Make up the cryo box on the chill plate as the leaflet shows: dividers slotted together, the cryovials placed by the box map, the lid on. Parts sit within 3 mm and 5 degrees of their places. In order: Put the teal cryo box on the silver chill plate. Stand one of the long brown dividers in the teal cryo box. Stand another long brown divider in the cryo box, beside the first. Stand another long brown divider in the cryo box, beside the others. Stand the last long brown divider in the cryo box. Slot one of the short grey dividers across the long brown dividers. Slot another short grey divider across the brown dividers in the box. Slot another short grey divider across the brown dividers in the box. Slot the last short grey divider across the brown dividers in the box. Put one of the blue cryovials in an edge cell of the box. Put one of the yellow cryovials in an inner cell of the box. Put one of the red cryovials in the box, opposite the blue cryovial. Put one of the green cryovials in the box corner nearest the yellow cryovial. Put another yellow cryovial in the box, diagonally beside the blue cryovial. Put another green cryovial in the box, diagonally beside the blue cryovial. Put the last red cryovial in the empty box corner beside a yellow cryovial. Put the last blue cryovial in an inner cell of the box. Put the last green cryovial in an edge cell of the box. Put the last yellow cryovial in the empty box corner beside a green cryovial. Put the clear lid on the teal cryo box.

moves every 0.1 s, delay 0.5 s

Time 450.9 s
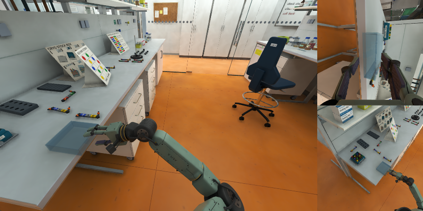C535 R430608341407534515466406505056e554632291

R501500500500500500477
hold
R500500500
hold
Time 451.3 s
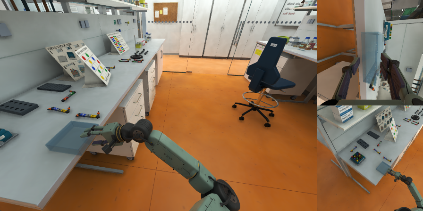C535 R428609341407534515466406505056e553632293

hold
hold
hold
hold
hold
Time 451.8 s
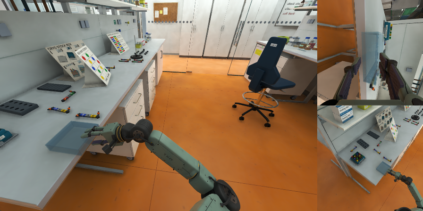C535 R428609341407534515466406505043e553632293

hold
R500494500
R500487500
R500477500
